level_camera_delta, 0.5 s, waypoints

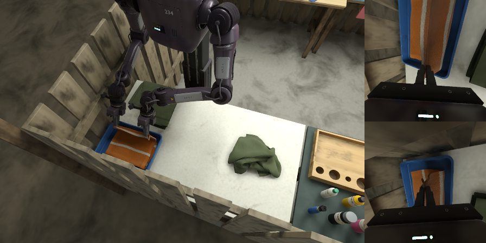R -471 1076 552, -27 85 -46, 31 53 79, 4. L -295 1077 485, -19 85 -49, 31 52 79, 4. Base. Camera 1211, -8 89 45, 100 9 0

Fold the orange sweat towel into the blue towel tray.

R491525477509500497499 L492524476509500497499 B499500500
